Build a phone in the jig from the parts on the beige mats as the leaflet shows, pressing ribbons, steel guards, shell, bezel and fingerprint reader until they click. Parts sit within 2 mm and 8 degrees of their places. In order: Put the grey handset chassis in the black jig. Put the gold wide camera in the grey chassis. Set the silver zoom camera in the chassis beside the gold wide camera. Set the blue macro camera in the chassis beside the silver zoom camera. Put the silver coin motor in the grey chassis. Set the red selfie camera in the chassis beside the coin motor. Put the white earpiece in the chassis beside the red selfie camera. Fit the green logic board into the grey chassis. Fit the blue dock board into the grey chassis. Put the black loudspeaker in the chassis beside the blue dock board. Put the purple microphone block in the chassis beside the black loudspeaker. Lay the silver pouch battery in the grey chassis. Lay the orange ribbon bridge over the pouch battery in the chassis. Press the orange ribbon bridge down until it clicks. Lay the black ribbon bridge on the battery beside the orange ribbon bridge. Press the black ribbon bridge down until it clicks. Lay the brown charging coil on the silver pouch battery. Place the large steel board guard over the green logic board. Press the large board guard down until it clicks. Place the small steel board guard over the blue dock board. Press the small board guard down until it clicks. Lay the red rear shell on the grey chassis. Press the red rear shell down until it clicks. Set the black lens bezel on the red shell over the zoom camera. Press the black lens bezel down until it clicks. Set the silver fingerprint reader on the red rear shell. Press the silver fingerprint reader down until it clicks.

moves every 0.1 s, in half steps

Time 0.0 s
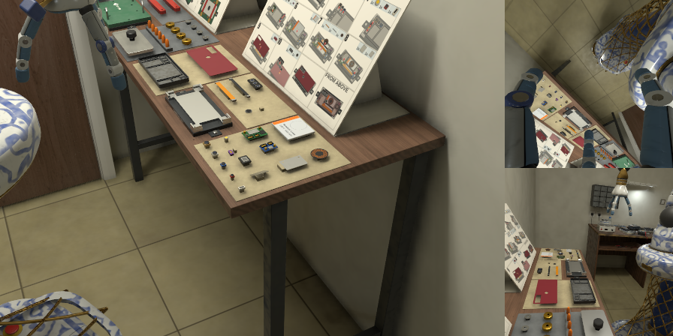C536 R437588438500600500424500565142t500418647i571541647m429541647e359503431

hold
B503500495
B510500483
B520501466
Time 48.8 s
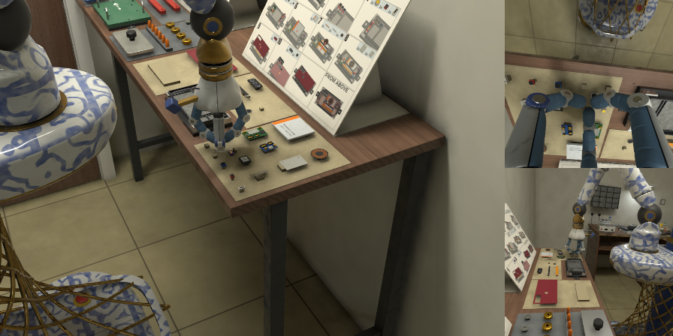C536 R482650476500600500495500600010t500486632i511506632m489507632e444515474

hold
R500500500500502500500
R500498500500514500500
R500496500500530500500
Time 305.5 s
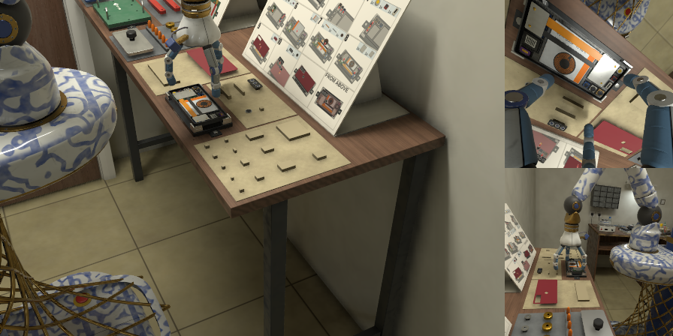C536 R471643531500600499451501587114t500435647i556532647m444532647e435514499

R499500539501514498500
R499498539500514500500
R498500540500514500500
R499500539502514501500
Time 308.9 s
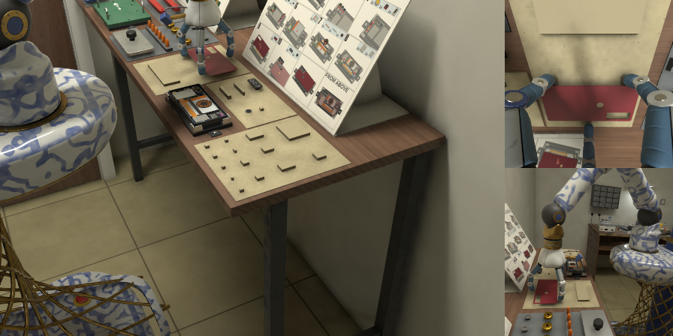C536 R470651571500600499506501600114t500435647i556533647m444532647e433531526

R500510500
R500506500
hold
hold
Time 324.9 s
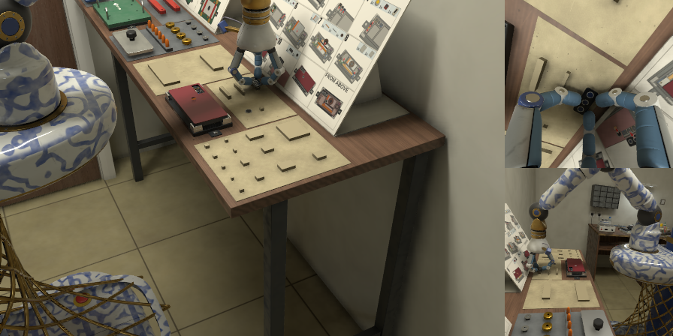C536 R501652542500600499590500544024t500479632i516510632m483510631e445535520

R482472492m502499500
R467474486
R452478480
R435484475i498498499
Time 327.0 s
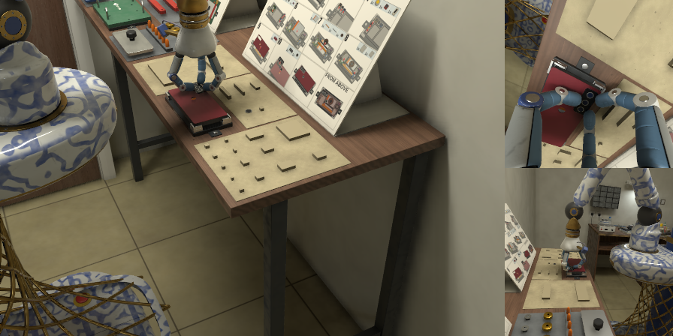C536 R469649530500600500590500544023t500479632i516510632m484510632e429517512

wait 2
R500500500i499499499
Rt500499500i502500500m498500500
Rt500496501i505502501m495502501
Rt500495501i506503501m494502501
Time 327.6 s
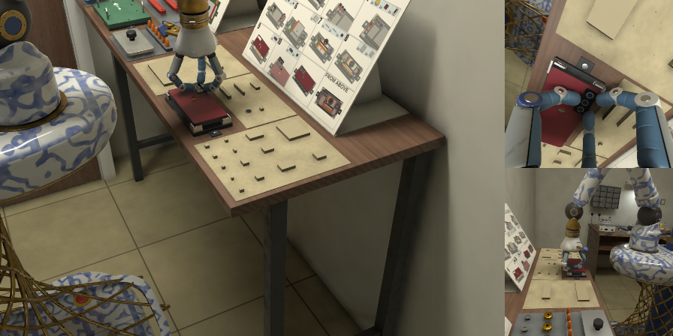C536 R469649529500600500590500544028t500477633i518511632m481511632e429517512

hold
Rm498501500
hold
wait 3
R500494500
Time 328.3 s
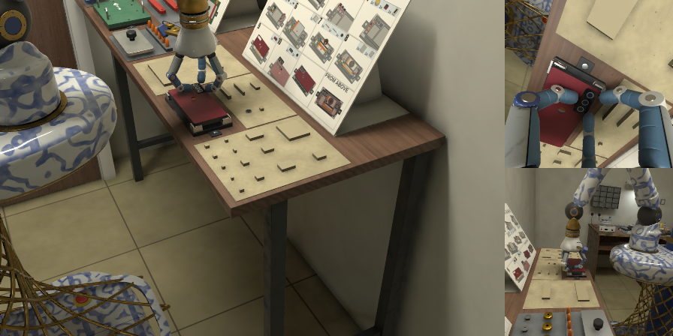C536 R469649529500600500590500544035t500474633i522513633m478512633e429517512

R500490500t500504500i498498500m503499500
R498490499t500507500i496497500m504498500
R499496497m504498500
R497500497t500504499i496498500m504497500
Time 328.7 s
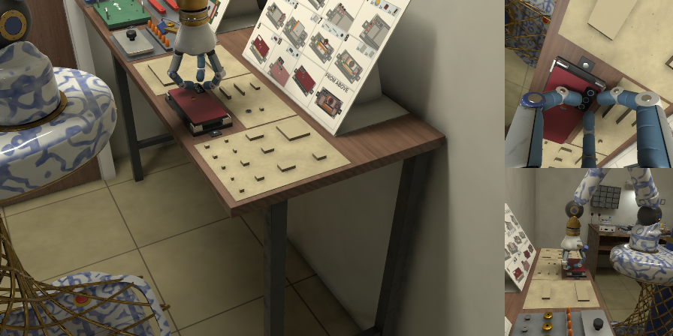C536 R469647529500600500590500544025t500481633i518510633m482511633e428516511

Rt500503500i496498500m504497500
R496500498t500503500i496498500m504497500
Rt500503500i496498500m505498500
R497500497t500504500i496498500m505498500
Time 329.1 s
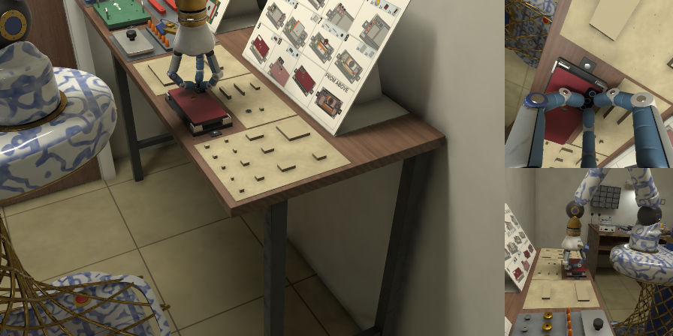C536 R468647529500600500590500544015t500484633i514508633m487508633e428516511

Rt500504500i496497500m505498500
Rt500505500i496497500m504497500
Rt500505500i495497500m504497500
Rt500505500i495498500m504497500
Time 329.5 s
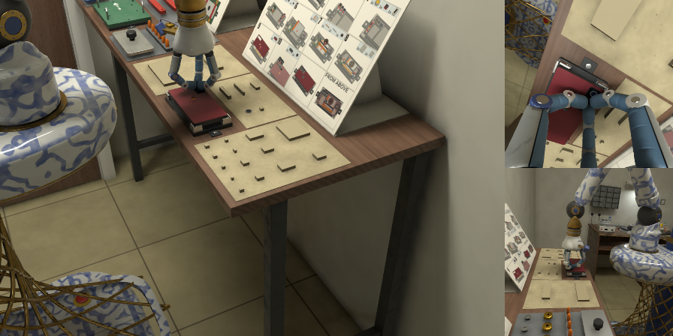C536 R468647529500600500590500544003t500490633i509505633m492505633e428516511

Rt500505500i495498500m505497500
Ri497499500m502499500
Rt500503498i496498497m504498497
R498502499t500504497i495497496m505497496
R498508499i496497497
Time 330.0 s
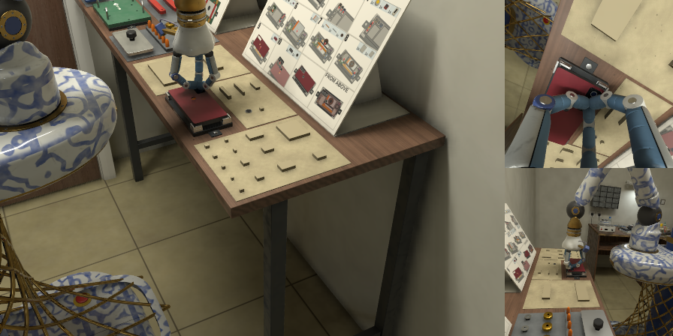C536 R468648529500600500590500544000t500493633i507504633m493504634e428516511

R500510500
R502510501m505497497
R502514501t500505497i494496496m507496496
R500518500t500507496i492495494m509495494
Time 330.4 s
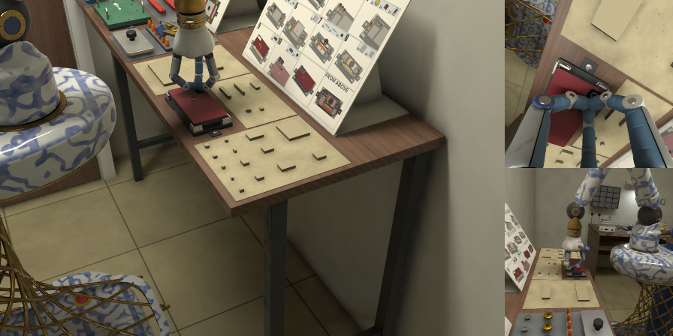C536 R468648529500600500590500544000t500492633i506504632m493504633e429517511

R500520500
R500524500
hold
hold
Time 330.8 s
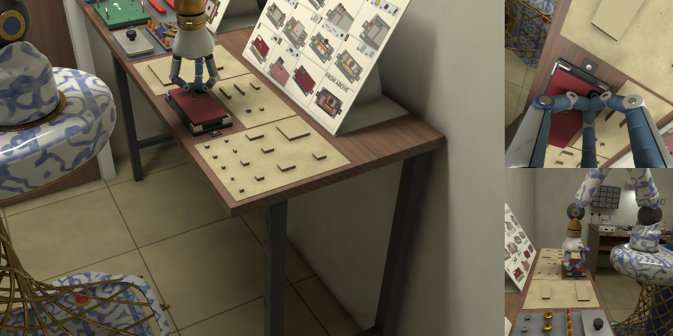C536 R468649529500600500590500544000t500494631i506504631m494504631e429517512

R500508500
R500498500
R500488500
R500482500
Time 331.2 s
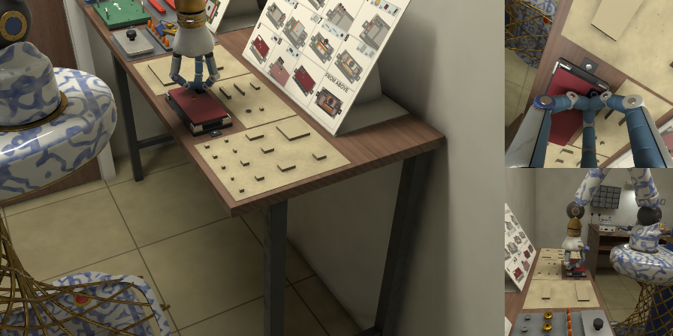C536 R468648529500600500590500544000t500493633i506504632m494504633e428516511

R500486500
hold
hold
R502494501500484500500
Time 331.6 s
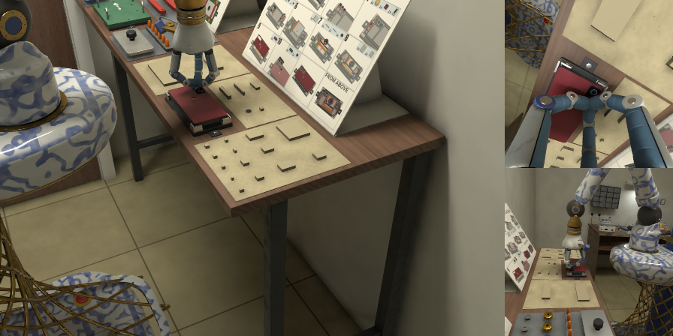C536 R468646529500600500589500545000t500493633i506504632m494504633e428515510

R503490499500470500500
R509488493500462500500
R517488490500462500500t500504497i495497496m506496496
R528488486500462500500t500501498i498499498m503498497
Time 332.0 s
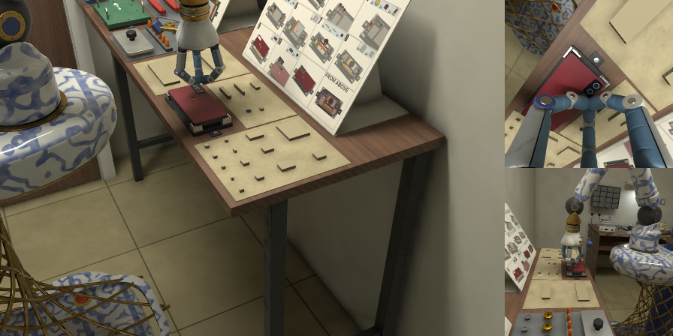C536 R471644527500600500574500567000t500493633i506504632m494504633e429514507

R535490480500462500500t500494499i505503499m496503499
R542492478500462500500t500490500i509505500m491505500
R542496477498462499500t500491500m492505500
R544498477498462499500
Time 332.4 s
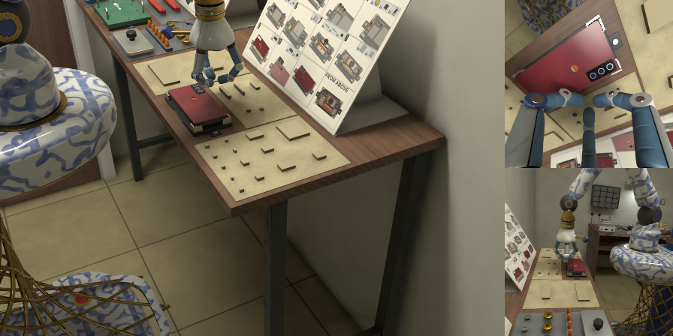C536 R479642523500600499553501585016t500483633i514508632m487508632e433515503

R543500475500462500500
R543502475500462500500
R542504477500462500500e527512487
R542510478500462500500e528516490
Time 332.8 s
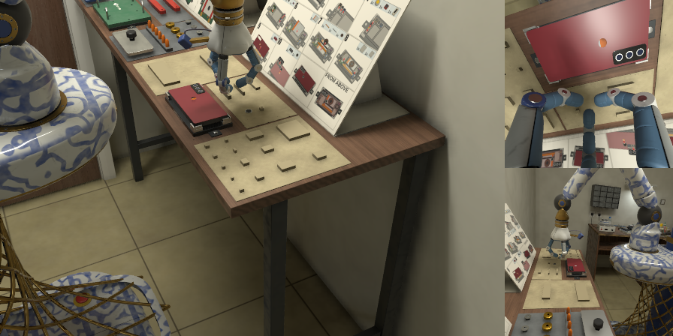C536 R488643518500600499527501596019t500483632i515509632m485509632e439517499

R542514478501462498500
R537520479501462498500
R529524484500462500500
R519528491500462500500
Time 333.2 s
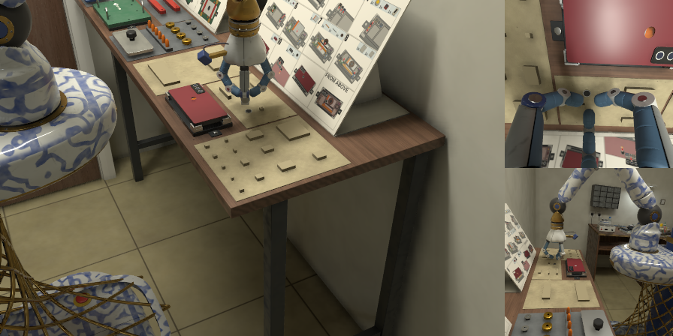C536 R495648514500600499499501600019t500483632i515509632m485509632e446521496

R510526496501462498500
R501520498501464498500
R498514499500466500500
R500508500500478500500
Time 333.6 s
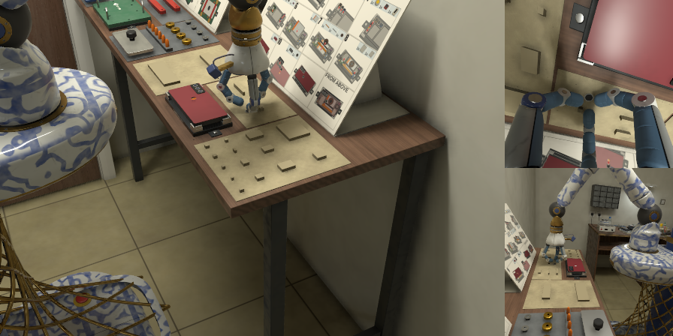C536 R496652514500600500474500596019t500483632i515509632m485509632e450524494

hold
hold
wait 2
R500504500
R500508500
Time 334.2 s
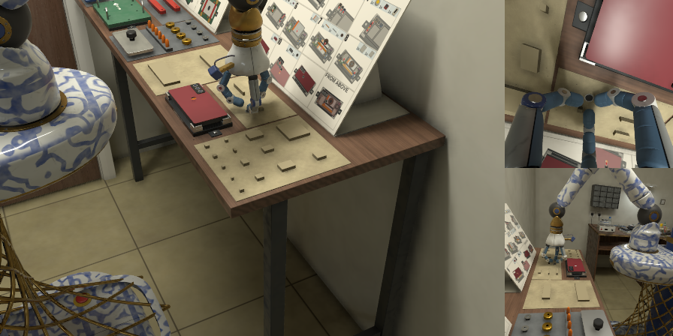C536 R496652514500600500472500596019t500483632i515509632m485509632e451524494

R500512500500498500500
R500512500
R500510500
R500506500
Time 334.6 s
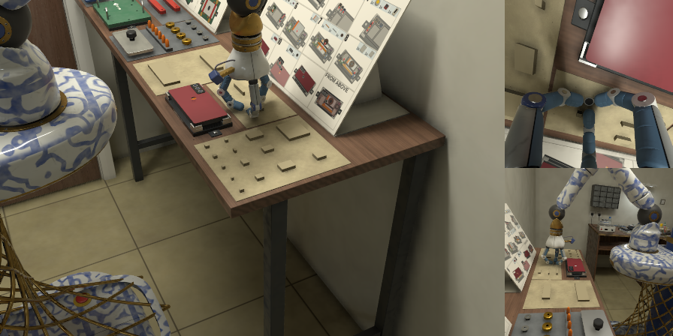C536 R496655514500600500472500596019t500483632i515509632m485509632e452526495

hold
hold
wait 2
R499498502
hold
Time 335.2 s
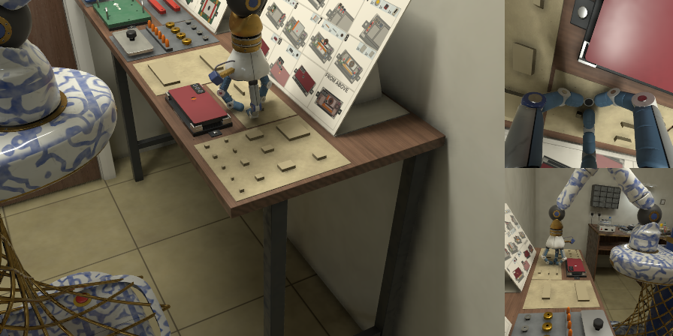C536 R496655514500600500472500596019t500483632i515509632m485509632e452526495

R498502499
hold
hold
hold
Rt500505500i496498500m504497500
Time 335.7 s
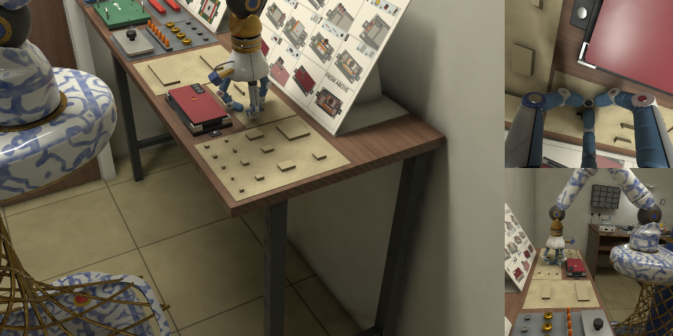C536 R496655514500600500472500596019t500483632i515509632m485509632e452526495

hold
Rt500505500i496498500
Rt500504500i496497500m504498500
Rt500504500i496497500m504498500
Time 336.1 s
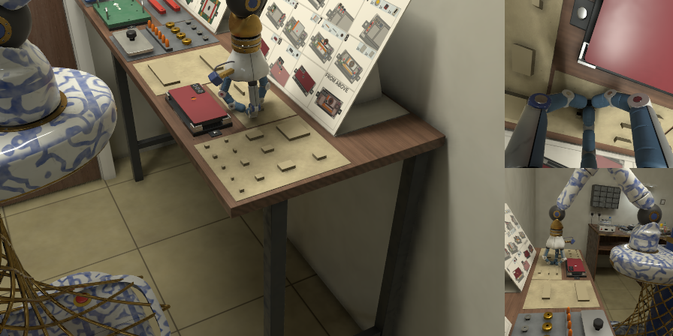C536 R496655514500600500472500596009t500488633i511507633m489506633e452526495

Rt500500499i499499499m502499499
Rt500502497i496497496m504498496
Ri495497495m505498495
Rm505498496
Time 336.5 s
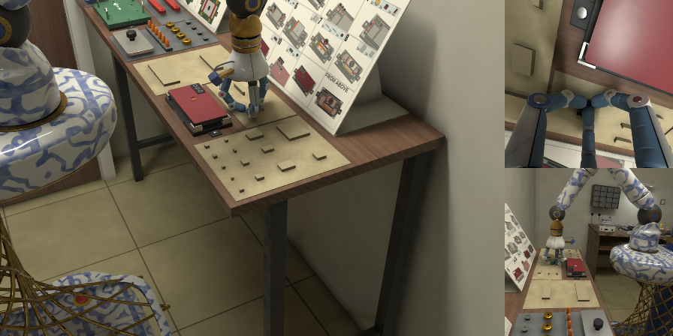C536 R496655514500600500472500596009t500488632i511506633m489506632e452526495

Ri496498497
hold
hold
R500490500
R499480502498500499500
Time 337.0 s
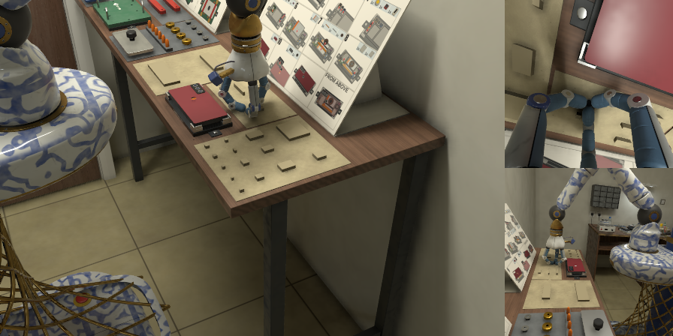C536 R496654514500600500472500596009t500488632i511506632m489506632e452526495

R490470502
R477466503
R458466506
R440472509
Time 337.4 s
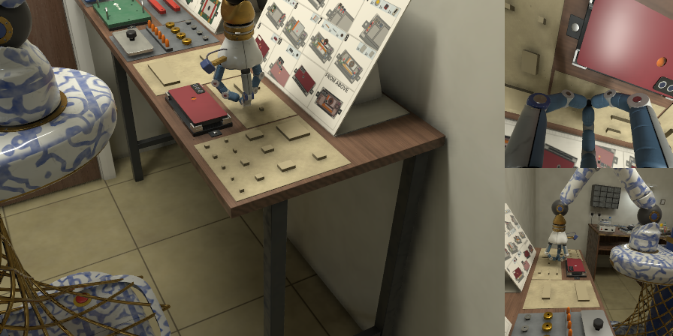C536 R491648514501600499472501596009t500488632i511506632m489506632e446520494

R419482512
R409492514
R416500514
R432504513
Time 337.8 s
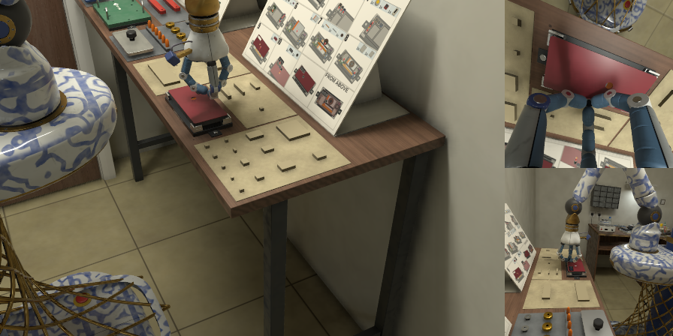C536 R474646517501600499472501596009t500488632i511506632m489506632e436514496

R451506508
R471508503
R487506501
hold
